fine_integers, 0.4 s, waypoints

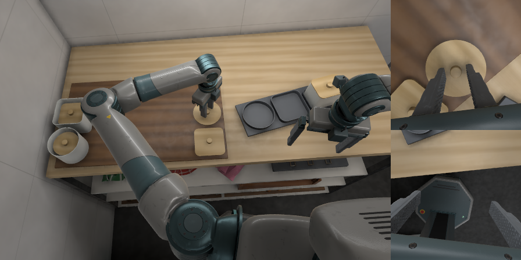R 382 -59 225, 0 0 -100, 0 -100 0, 128. L 553 289 36, 0 0 -100, 91 -41 0, 38. Base. Camera 44 210 922, 42 11 -90, 18 -98 -4
38170,-5936,22469,31395,-3,-31,12800,55323,28912,3580,-26329,-17121,68,3841,0,0,0

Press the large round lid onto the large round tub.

38162,-5988,22469,31402,-12,-13,12800,55316,28845,3132,-26357,-17139,9,3842,-27,8,0
